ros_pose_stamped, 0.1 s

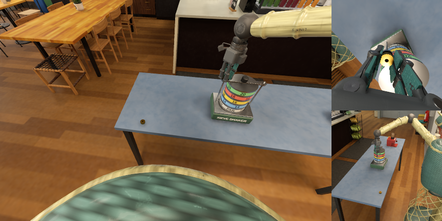R 771 -168 268, 1 0 -100, 71 -71 0, 25. Base. Camera 125 15 701, 62 13 -77, 21 -98 0
pose: {position: {x: 0.7712, y: -0.1675, z: 0.2682}, orientation: {x: -0.924, y: -0.383, z: -0.003, w: 0.000}}
gripper: {position: 0.0252}
base: {forward: 0.0000, left: 0.0000, turn_left: 0.000}

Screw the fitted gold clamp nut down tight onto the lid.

pose: {position: {x: 0.7712, y: -0.1671, z: 0.2681}, orientation: {x: -0.987, y: -0.159, z: 0.001, w: 0.005}}
gripper: {position: 0.0000}
